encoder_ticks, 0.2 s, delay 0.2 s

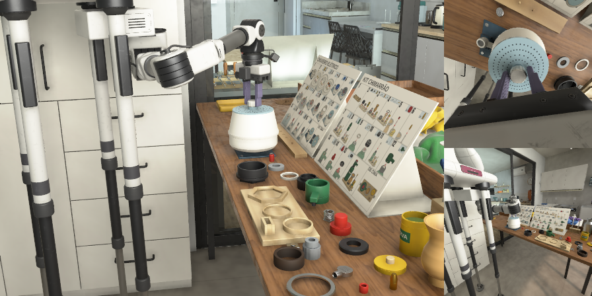R joints 102 93 -74 132 -76 100 -165, 517 -199 168, 0 0 -100, 29 -96 0, 37. Torso joints 611. Base. Camera -273 -1662 527, 40 87 -29, 90 -43 -3
3208,3107,1210,3553,1180,3183,170,37,611,0,0,2048

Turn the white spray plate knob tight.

3209,3108,1210,3553,1180,3182,176,22,611,0,0,2048
